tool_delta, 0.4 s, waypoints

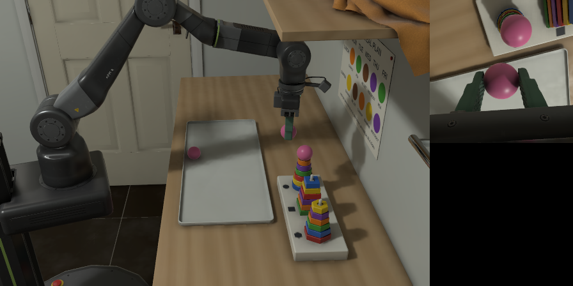R 188 621 1135, 0 100 0, -17 0 -99, 42. Base. Camera 1619, -1 50 87, 100 3 0

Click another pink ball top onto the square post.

R555604502500501503488 B500500500
